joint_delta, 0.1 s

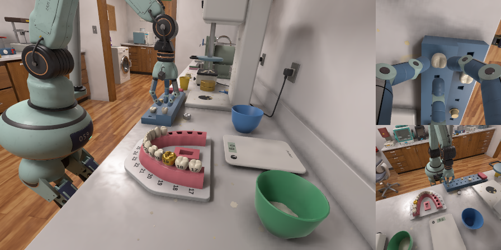R joints -1 10 113 0 48 -154, 407 3 94, 0 0 -100, -91 42 0, 27, tips 0 -21 147, 18 11 146, -19 11 146. Torso joints 244. Base. Camera 557 -659 326, -8 90 -43, 99 12 7

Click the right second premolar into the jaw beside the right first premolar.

R500515510500475500501t500500500i500500500m501499500
